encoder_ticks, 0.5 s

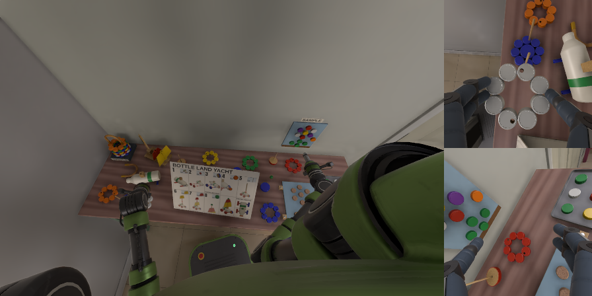R joints 64 -15 106 67 -51 65, 368 -587 1006, 45 -57 -68, -89 -26 -38, 108, tips 0 -63 145, 12 62 147, -12 62 147. L joints 4 -20 120 -2 -57 146, 423 302 983, 11 40 -91, 93 -36 -5, 84, tips 0 51 145, 12 -49 147, -12 -51 146. Torso joints 790. Base. Camera 100 -19 1783, 53 -15 -83, -27 -96 0
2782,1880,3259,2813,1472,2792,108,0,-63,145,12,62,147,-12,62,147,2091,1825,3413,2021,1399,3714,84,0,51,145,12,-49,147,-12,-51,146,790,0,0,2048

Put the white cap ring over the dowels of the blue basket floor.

2768,1970,3206,2696,1236,2760,108,0,-63,146,12,62,147,-12,62,147,2079,1825,3413,1988,1403,3753,69,0,40,145,12,-40,146,-12,-40,146,790,0,0,2048
